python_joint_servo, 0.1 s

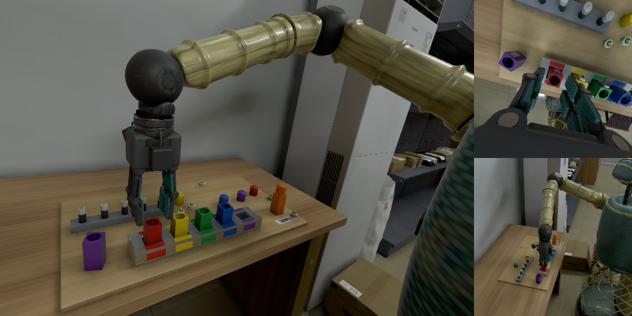R joints 115 -2 72 101 -68 -68 -79, 547 285 112, 1 0 -100, -11 -99 0, 40. Torso joints 504. Camera 162 448 355, 69 -65 -30, -65 -75 13
arm.servo_j([2.002, -0.037, 1.253, 1.756, -1.187, -1.191, -1.378])
arm.gripper.move(0.040)
torso.move(0.504)

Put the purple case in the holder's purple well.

arm.servo_j([2.013, -0.069, 1.269, 1.701, -1.150, -1.220, -1.352])
